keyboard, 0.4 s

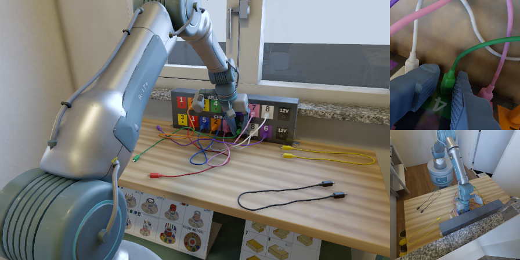R 140 420 937, 24 94 25, -92 14 36, 21. Base. Camera 460, -1 40 91, 100 3 0

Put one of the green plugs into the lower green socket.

> a14 r18 s25 z13
